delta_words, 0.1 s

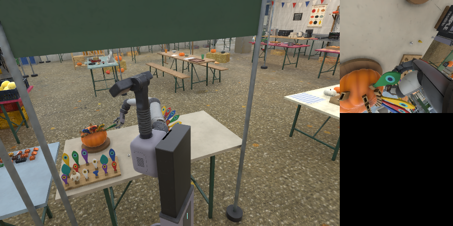R -475 746 1387, -87 48 -5, 40 66 -64, 33, tips 13 17 104, 20 62 105, 6 62 106, -8 34 52. Base. Camera 936, -2 43 90, 100 5 0

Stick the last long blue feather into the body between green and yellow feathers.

R right 20 up 11 away 1 open 2t500500500i500501500m500501500r500499502 B500500500
